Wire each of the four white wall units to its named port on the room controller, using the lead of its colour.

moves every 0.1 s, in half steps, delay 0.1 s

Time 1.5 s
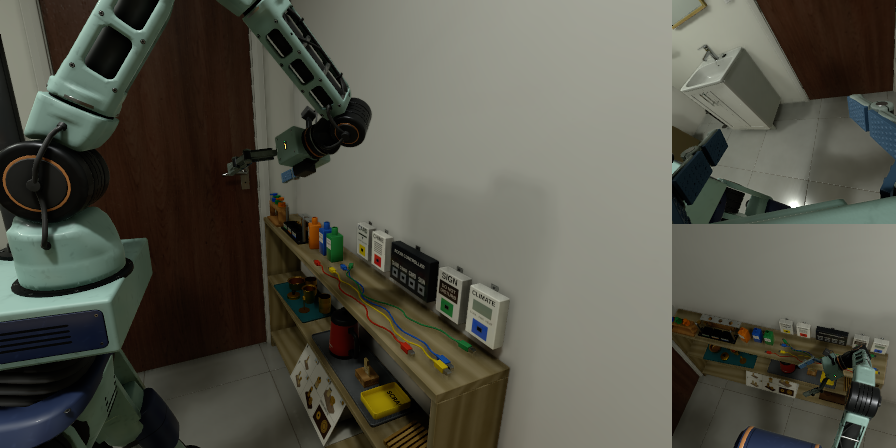C516 R451531454426541553565523573138e445444385

hold
B500501500
B501504501
B501508502
B502512503
B503516503
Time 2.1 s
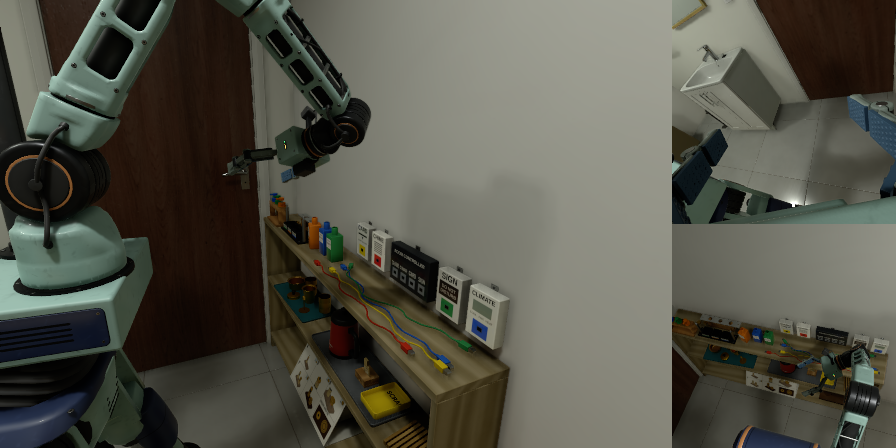C516 R450531456426541553565523573138e444444389

B503520504
B504524505
B504526506
B505529506
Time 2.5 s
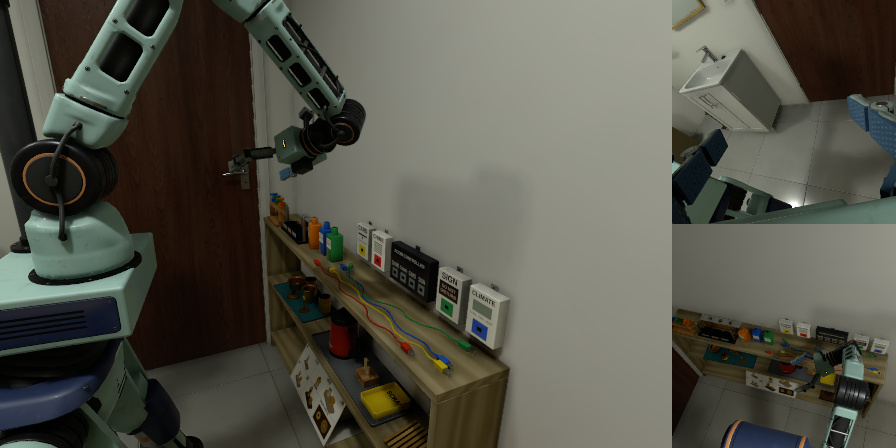C516 R447531466425541552564523574138e442444400

B505532507
B505534507
B505535508
B506536508
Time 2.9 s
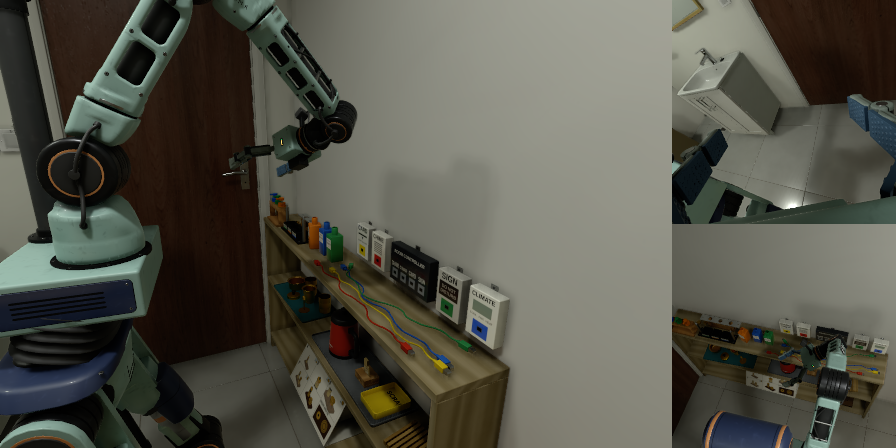C516 R443531482424541550562523575138e439444415

B506537508
B506538508
B506537508
B506537508
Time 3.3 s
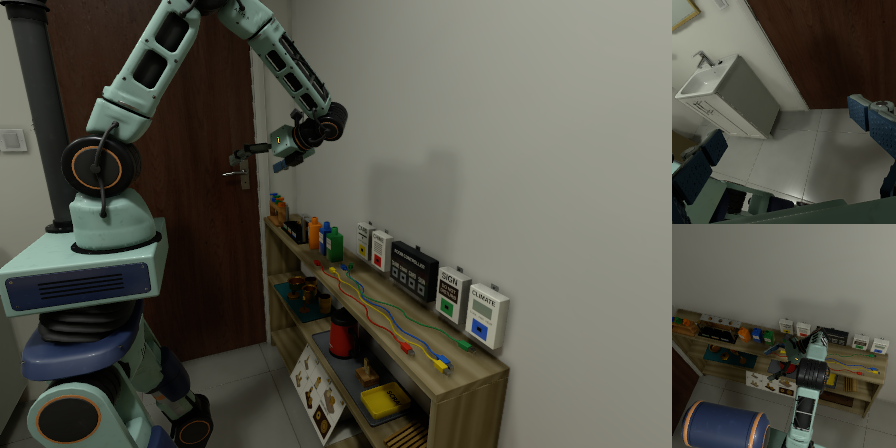C516 R438531500423541548560523577138e436444433

B506537508
B505535507
B505533507
B505530507
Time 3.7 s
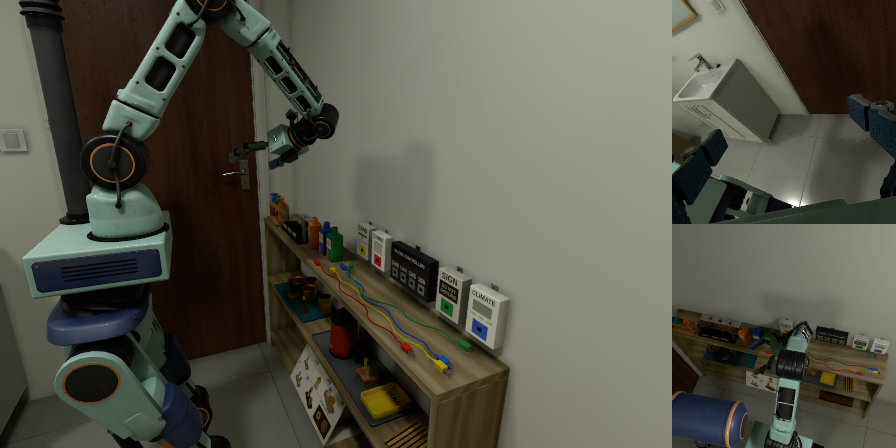C516 R432531517422541546558523578138e432444450

B505528506
B504526505
B504523505
B503519504
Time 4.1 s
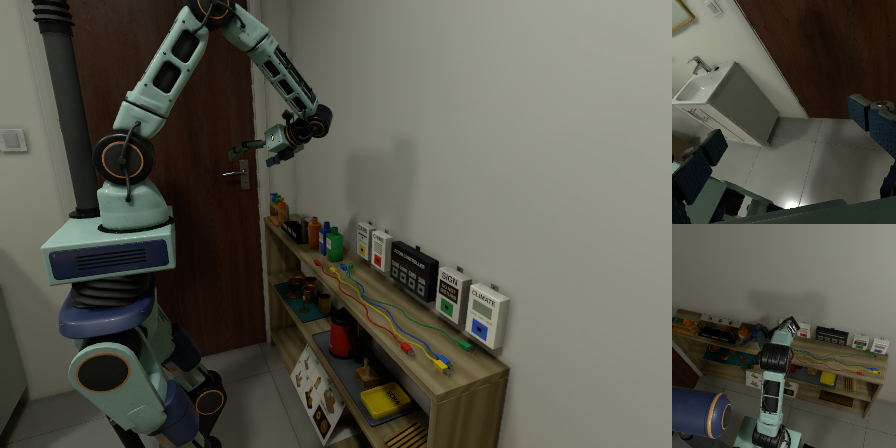C516 R428531530421541545557523579138e429444462

B502515503
B502511503
B501508502
hold
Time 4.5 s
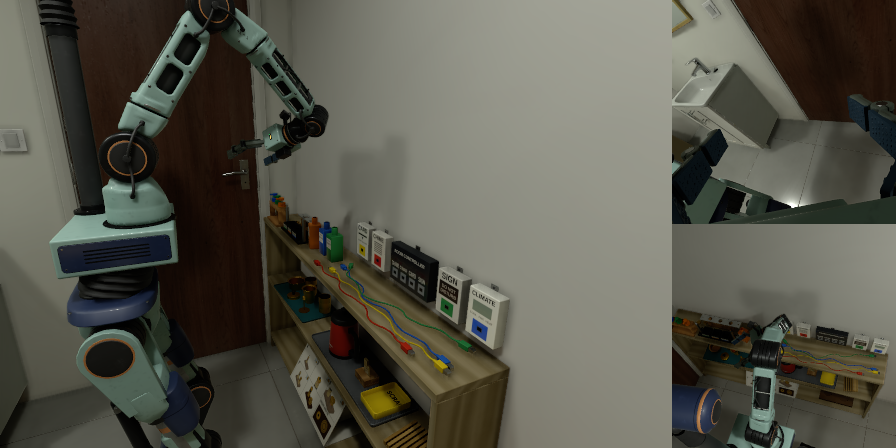C516 R425531536420541544556523580138e427444468

hold
hold
hold
hold
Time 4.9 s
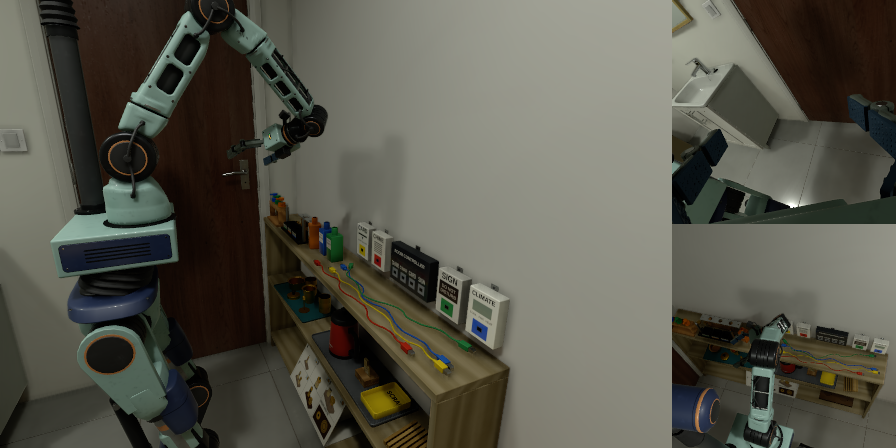C516 R425531536420541544556523580138e427444468

hold
hold
R502502501
R504508500498504499500
R512518500495508497500
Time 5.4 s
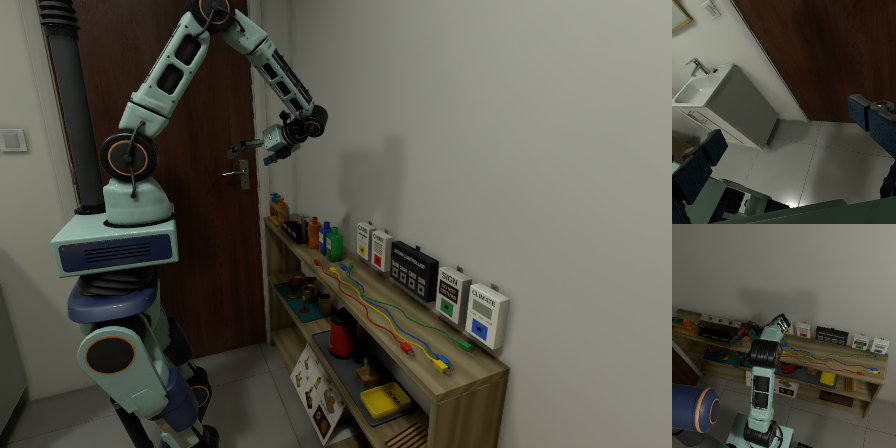C516 R425532537421542545557524579138e427444468

R521530501494510494500e511504490
R529542499491514492500e517506484
R539552498486520492500e516506482
R544560497486524489500e516506482
